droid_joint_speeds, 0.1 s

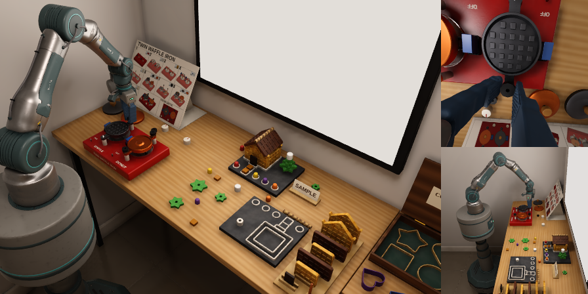R joints -25 41 101 0 38 32, 534 239 101, -1 0 -100, 11 99 0, 24. Torso joints 271. Base. Camera -185 -1105 1139, 53 56 -63, 73 -68 0

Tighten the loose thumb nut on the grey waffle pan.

[0.05, 0.02, -0.05, 0.02, 0.03, 2.15, 0.88, 0.000, 0.000, 0.000, 0.00]
